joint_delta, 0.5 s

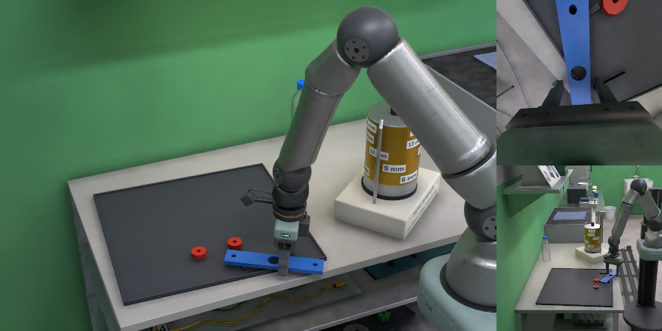R joints 39 35 -13 126 29 18 -48, 307 -316 758, 5 -3 -100, -49 -87 0, 61. Torso joints 467. Camera 820 860 1761, -30 -81 -51, -93 36 -2

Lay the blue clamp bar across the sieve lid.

R501502501500503498502460
